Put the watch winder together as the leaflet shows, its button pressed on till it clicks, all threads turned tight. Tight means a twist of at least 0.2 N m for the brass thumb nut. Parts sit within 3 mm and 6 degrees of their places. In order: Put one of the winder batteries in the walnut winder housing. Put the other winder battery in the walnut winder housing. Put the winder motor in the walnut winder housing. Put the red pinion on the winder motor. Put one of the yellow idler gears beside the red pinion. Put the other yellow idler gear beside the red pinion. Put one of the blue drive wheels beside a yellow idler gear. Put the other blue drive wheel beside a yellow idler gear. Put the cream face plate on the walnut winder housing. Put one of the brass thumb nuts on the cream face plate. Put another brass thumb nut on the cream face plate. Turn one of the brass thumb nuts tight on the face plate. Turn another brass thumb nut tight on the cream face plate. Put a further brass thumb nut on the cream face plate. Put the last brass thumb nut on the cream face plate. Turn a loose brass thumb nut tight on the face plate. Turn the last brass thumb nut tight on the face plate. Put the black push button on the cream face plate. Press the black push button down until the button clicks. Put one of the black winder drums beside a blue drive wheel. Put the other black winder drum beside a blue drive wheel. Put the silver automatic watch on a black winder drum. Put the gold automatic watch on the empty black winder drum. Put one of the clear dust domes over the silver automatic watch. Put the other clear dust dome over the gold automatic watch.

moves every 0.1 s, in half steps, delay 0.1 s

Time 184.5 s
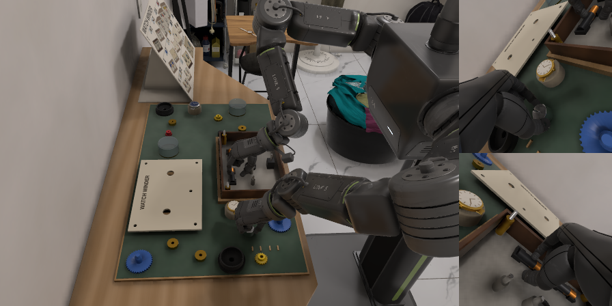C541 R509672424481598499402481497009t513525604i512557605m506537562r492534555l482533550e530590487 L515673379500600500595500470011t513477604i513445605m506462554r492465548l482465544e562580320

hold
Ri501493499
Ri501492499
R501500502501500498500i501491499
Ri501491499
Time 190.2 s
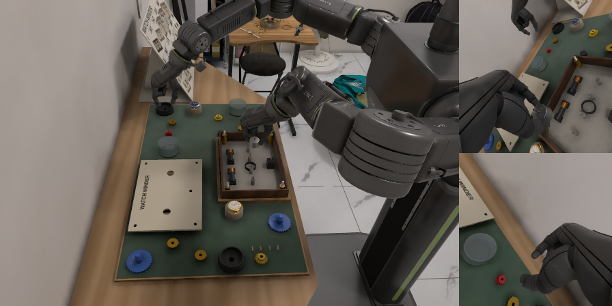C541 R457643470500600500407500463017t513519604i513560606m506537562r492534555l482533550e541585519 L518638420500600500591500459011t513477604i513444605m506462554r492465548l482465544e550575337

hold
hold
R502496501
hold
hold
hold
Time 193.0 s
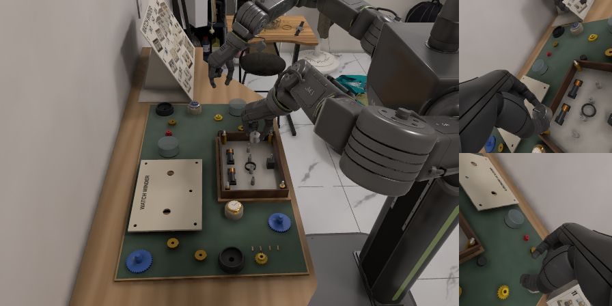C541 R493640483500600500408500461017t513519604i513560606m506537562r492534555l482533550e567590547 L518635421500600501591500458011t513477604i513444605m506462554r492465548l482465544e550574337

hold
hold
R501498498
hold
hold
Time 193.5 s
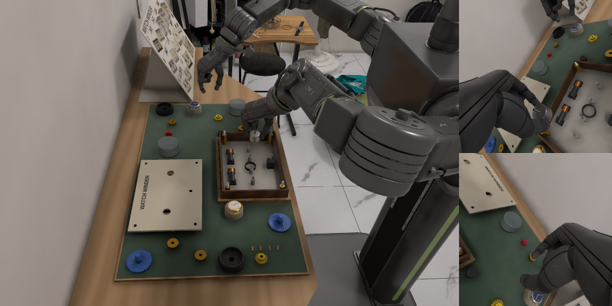C541 R489641482500600500408500461017t513519604i513560606m506537562r492534555l482533550e563589544 L518635421500600501591500458011t513477604i513444605m506462554r492465548l482465544e550574337

hold
hold
R502498501
R500498500 L502500499
hold
L501500498
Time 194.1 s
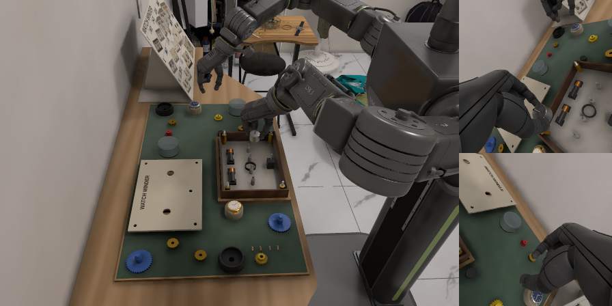C541 R488642482500600500408500462017t513519604i513560606m506537562r492534555l482533550e563589544 L518635421500600501591500458011t513477604i513444605m506462554r492465548l482465544e550574337

hold
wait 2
L503498497
L499498489499498502500
L493498475499496502500
L486496456500492500500e524488476
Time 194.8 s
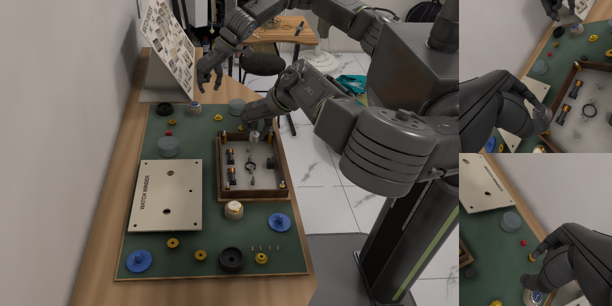C541 R488642482500600500408500461017t513519604i513560606m506537562r492534555l482533550e563589544 L517635420500600501591500459011t513477604i513444605m506462554r492465548l482465544e551574336

L477494435500488500500e537476465
L472490415500484500500e548472458
L468484395500480500500e561470449
L468480380500476500500e569470447
L470474366500472500500e580468446
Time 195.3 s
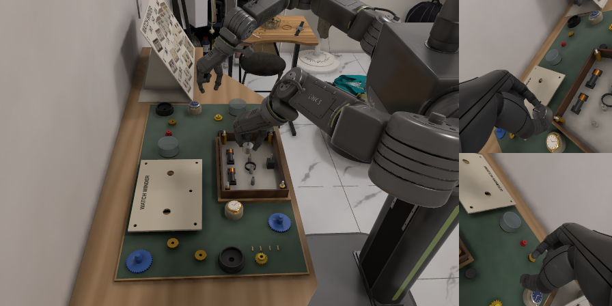C541 R488642482500600500408500461017t513519604i513560606m506537562r492534555l482533550e563590544 L512633404500600501595500468011t513477604i513444605m506462554r492465548l482465544e562569327

L477470356498468499500e588468448
L484464347498466501500e595470451
L494462342498464501500e599474454
L503462338498462499500e602480457
L516464338498462499500e605486462
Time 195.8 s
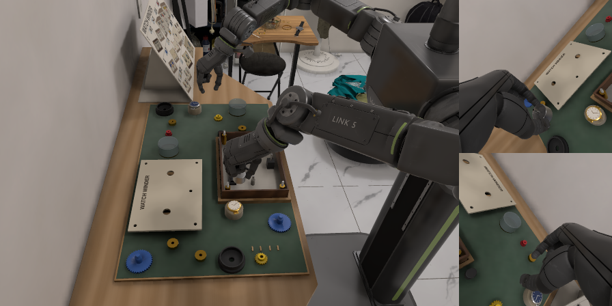C541 R488641482500600500408500461017t513519604i513560606m506537562r492534555l482533550e563590544 L507627374499600501600501491011t513477604i513444605m506462554r492465548l482465544e582563315

L528468339498462499500e605492468
L539474345498462499500e604498472
L549484352498460499500e600504477
L558496363498462499500e595512480
L566512373498464499500e592516485
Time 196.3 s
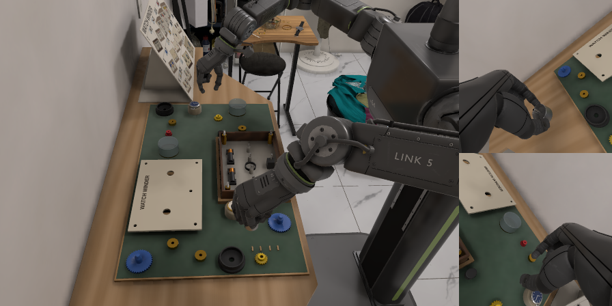C541 R488641482500600500408500461017t513519604i513560606m506537562r492534555l482533550e563590544 L513622341499600501598500518011t513477604i513444605m506462554r492465548l482465544e604565308

L572532388498468499500e586530483
L567550411497474497500e572562475
L550560448e545600465
L527562485497496497500e517622463
L503556518498508499500e492622469
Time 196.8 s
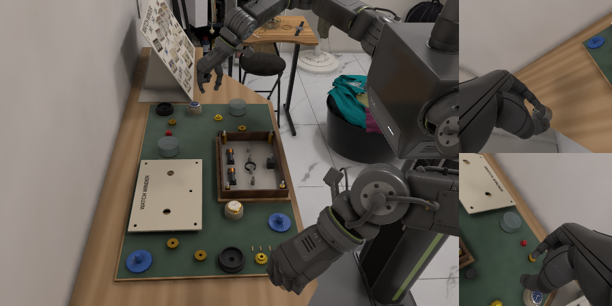C541 R488641482500600500408500461017t513519604i513560606m506537562r492534555l482533550e563590544 L525630322499600501593500536011t513477604i513444605m506462554r492465548l482465544e618579303

R502500501 L488548542498516499500e469614477
L477538558498522499500e453594484
L471530571498528499500e440576491
L467522578498532499500e436560498
L465516584498534499500
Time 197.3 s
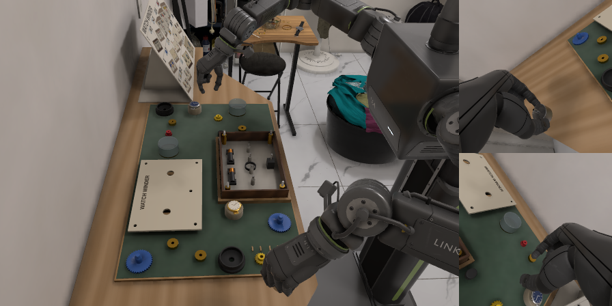C541 R488642481500600500408500461017t513519604i513560606m506537562r492534555l482533550e563590544 L522639330500600501597500525011t513477604i513444605m506462554r492465548l482465544e612595300

L467510584500536500500
L468504582500536500500
L472498577500536500500e437522509
L473492571500534500500
L478488562499532502500e450480508
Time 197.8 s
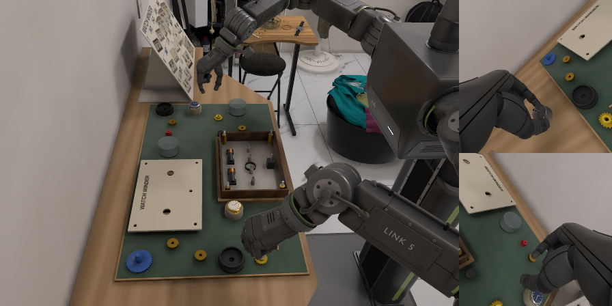C541 R488642481500600500408500462017t513519604i513560606m506537562r492534555l482533550e563590544 L514641348501600500600499497011t513477604i513444605m506462554r492465548l482465544e596606301

Re499500498 L481488553502530501500e462430508
L485486544502526501500e471422508
L488484534502522501500e474432509
L491486524500518500500e479456508
L493488517500516500500e486470506
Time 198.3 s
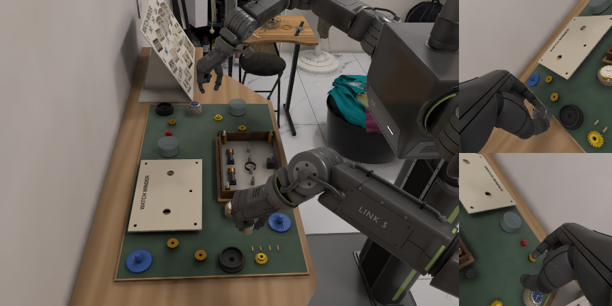C541 R488642482500600500408500462017t513519604i513560606m506537562r492534555l482533550e563590544 L511639358500600500598500479011t513477604i513444605m506462554r492465548l482465544e590596303

L494490513500512500500e488478505
L498492508500508500500
L498494506
hold
hold
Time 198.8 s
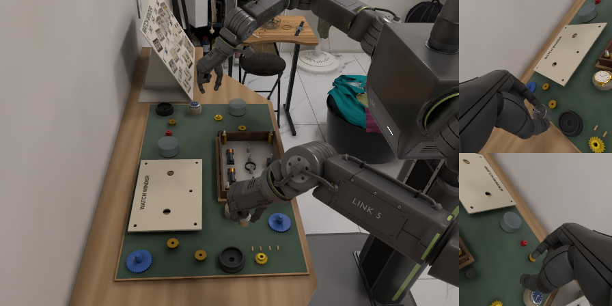C541 R488642482500600500408500461017t513519604i513560606m506537562r492534555l482533550e563590544 L509637361501600500596499471011t513477604i513444605m506462554r492465548l482465544e588592304

hold
hold
hold
L504498501
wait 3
R483506493 L505484512499502502500
R461514485 L507472527
R431528474 L509470561500504500500
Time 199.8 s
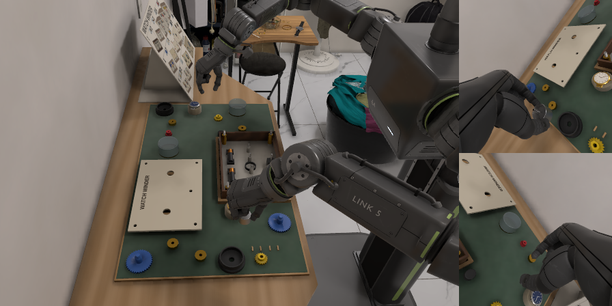C541 R486642481500600500408500462017t513519604i513560606m506537562r492534555l482533550e560590543 L510636363500600500595500470011t513477604i513444605m506462554r492465548l482465544e587591304

R406538467 L511478591500506500500
R390552462e417516420 L516488619500506500500e424466539
R387566459e416528409 L518494632502508501500e415460550
R400582463e426540410 L520496639502508501500e405462564
R418592468 L522498640502508501500e402468574
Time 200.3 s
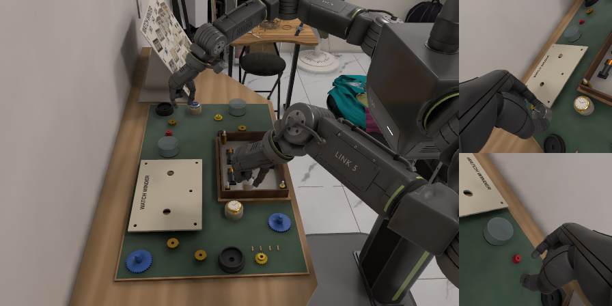C541 R464654473502600500408501461017t513519604i513560606m506537562r492534555l482533550e544594527 L512633386500600500594500466011t513477604i513444605m506462554r492465548l482465544e572584312

R445588480 L522498642500508500500e401468582
R470574489 L522498642500508500500
R488548497 L520504641
R498524499 L521512637502506501500
L519532630502508501500e422500613
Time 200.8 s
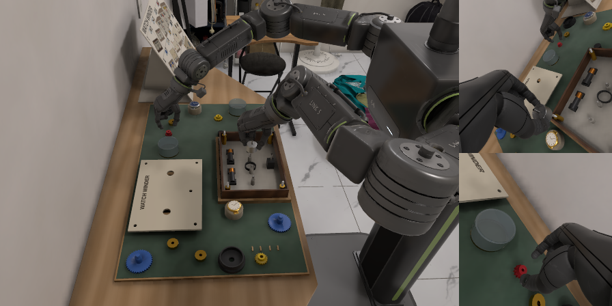C541 R457668470501600500408501461017t513519604i513560606m506537562r492534555l482533550e539602518 L516634415500600499592500461011t513477604i513444605m506462554r492465548l482465544e552579332

L518558618502508501500
L513588591501508502500
L511612563501508502500
L507624535502508501500
L504624514502506501500e479578521
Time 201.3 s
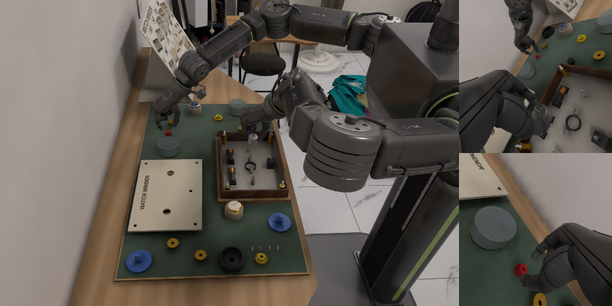C541 R457668471500600500408500461017t513519604i513560606m506537562r492534555l482533550e539602518 L519651434500600500590500456011t513477604i513444605m506462554r492465548l482465544e540588350

L504608501502506501500
L503584497
L503552497
hold
hold
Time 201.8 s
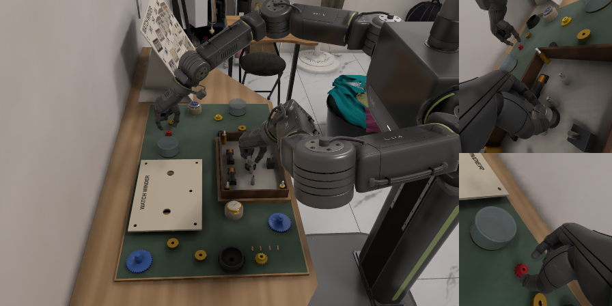C541 R457668471500600500408500462017t513519604i513560606m506537562r492534555l482533550e539602518 L519668435500600500589500454011t513477604i513444605m506462554r492465548l482465544e539598352

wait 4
L501498498
L501498496
hold
Lt502492498
hold
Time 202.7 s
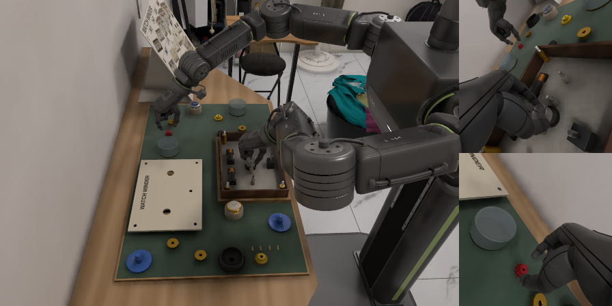C541 R457668471500600500408500461017t513519604i513560606m506537562r492534555l482533550e539602518 L519668434500600500589500454011t513477604i513444605m506462554r492465548l482465544e539599351

hold
R502500499
R502506499 L502500501
R502510499
R502512499 L502502501
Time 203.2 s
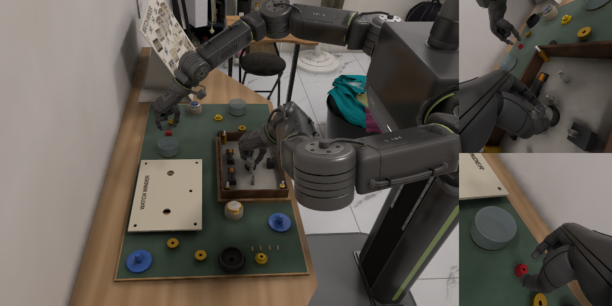C541 R457669471500600500408500462017t513519604i513560606m506537562r492534555l482533550e539602518 L519668434500600500589500454011t514477604i513444605m506462554r492465548l482465544e539599351

R504512499 L502504501
R504512499
R504514499 L502504501
R502514499 L502504499
R502512499 L502506499t500492498
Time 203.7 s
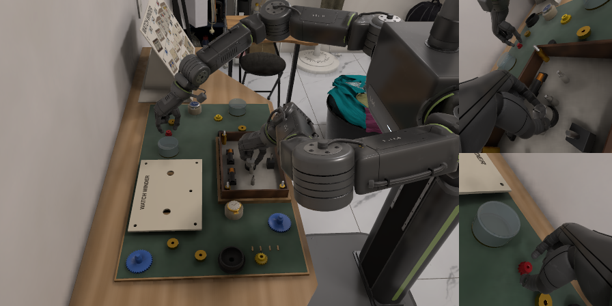C541 R457672471500600500408500461017t513519604i513560606m506537562r492534555l482533550e539604518 L519669435500600500589500454011t514477604i513444605m506462554r492465548l482465544e539599352

R502510499 L502506499
L502508499
L502508499
L502508499
L502508501
